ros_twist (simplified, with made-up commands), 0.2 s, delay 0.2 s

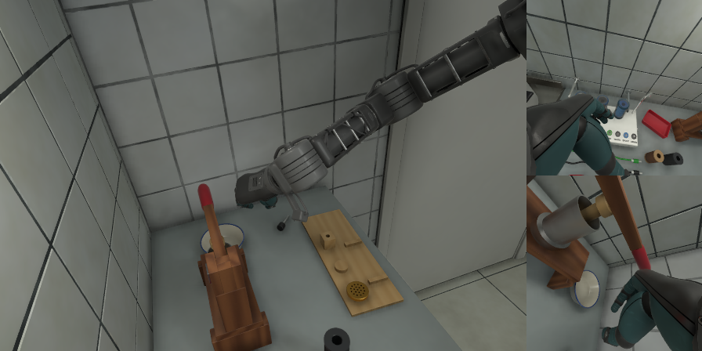R 595 -389 167, -22 -53 -82, 92 -40 1, 15, tips 15 25 124, 16 67 125, 6 44 74, -10 40 66. L 526 249 382, -10 -67 -74, -88 -29 38, 96, tips 15 12 123, 21 -106 124, 4 -106 125, -13 -107 122. Base. Camera 713 205 648, -19 -81 -55, -95 29 -10

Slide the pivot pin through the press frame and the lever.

right_twist: {linear: {x: -0.066, y: -0.076, z: -0.134}, angular: {x: 0.05, y: -0.01, z: -0.37}}
right_gripper: {position: 0.018}
right_thumb: {thumb_x: 0.000, thumb_y: 0.000, thumb_z: 0.000}
right_index: {index_x: 0.000, index_y: 0.000, index_z: 0.000}
right_middle: {middle_x: 0.000, middle_y: 0.000, middle_z: 0.000}
right_ring: {ring_x: 0.000, ring_y: 0.000, ring_z: 0.000}
left_twist: {linear: {x: 0.000, y: 0.000, z: 0.000}, angular: {x: 0.00, y: 0.00, z: 0.00}}
left_gripper: {position: 0.096}
left_thumb: {thumb_x: 0.000, thumb_y: 0.000, thumb_z: 0.000}
left_index: {index_x: 0.000, index_y: 0.000, index_z: 0.000}
left_middle: {middle_x: 0.000, middle_y: 0.000, middle_z: 0.000}
left_ring: {ring_x: 0.000, ring_y: 0.000, ring_z: 0.000}
cmd_vel: {linear: {x: 0.000, y: 0.000}, angular: {z: 0.00}}
